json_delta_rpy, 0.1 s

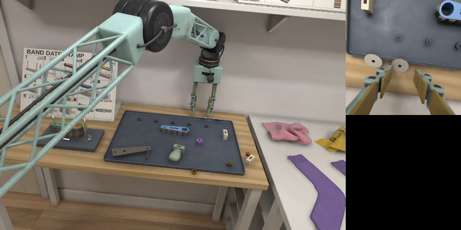R 971 -514 43, 5 0 -100, 0 100 0, 56. Base. Camera -104 -395 644, 86 1 -52, 6 -100 8

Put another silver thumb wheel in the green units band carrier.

{"arm": {"position": {"x": -1.1, "y": -1.1, "z": 0.0}}}
